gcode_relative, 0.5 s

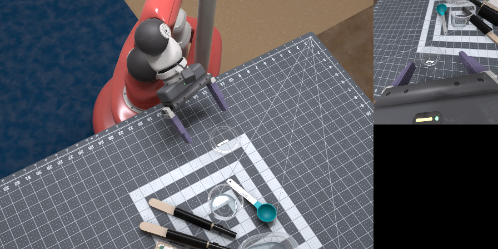R 358 230 837, 42 64 -65, 86 -51 5, 110. Camera 884 277 1836, -45 -8 -89, -22 97 3

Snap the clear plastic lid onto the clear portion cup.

G91 G1 X2.4 Y33.1 Z-7.1 A-2.3 B3.9 C2.8 S110.0
